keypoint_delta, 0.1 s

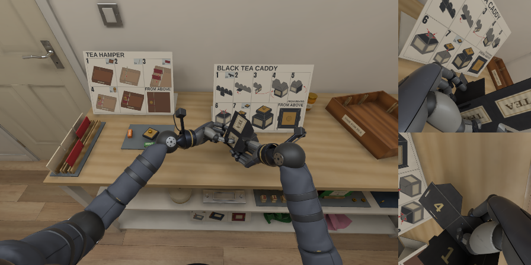R 139 512 419, -64 17 75, 25 97 -1, 0, tips 16 44 123, 20 55 126, 3 50 124, -12 46 121, -28 49 110. L 112 479 423, 97 10 -22, -19 -27 -94, 37, tips 16 -9 124, 15 -78 125, 6 -44 69, -10 -41 61, -22 -40 56. Camera 640, 0 74 67, 100 0 0

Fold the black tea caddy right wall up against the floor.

R499499501500501499501501499t496528485i499473486m501494497r501497498l500501500 L500499506494493478497531490t500512500i500485500m500500502r500500502l500500502
